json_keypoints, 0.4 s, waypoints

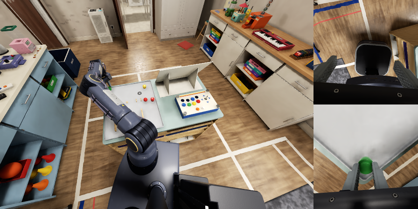R 475 -656 66, 0 0 -100, 31 95 0, 23. L 426 131 376, 0 0 -100, 0 -100 0, 110. Base. Head -83 57. Camera -18 -72 754, 6 -55 -83, -99 -12 0
{"right": {"points": [475.0, -655.6, 185.8, 468.3, -676.4, 65.8, 481.9, -635.1, 65.8]}, "left": {"points": [425.8, 130.7, 496.4, 425.5, 65.8, 376.3, 425.5, 195.8, 376.4]}, "base": [0.0, 0.0, 0.000], "head": [-1.451, 0.986]}

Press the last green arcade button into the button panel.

{"right": {"points": [334.2, -630.2, 201.8, 330.8, -639.8, 81.8, 337.1, -620.8, 81.8]}, "left": {"points": [425.6, 130.9, 496.3, 425.3, 66.0, 376.2, 425.3, 196.0, 376.3]}, "head": [-1.449, 0.986]}
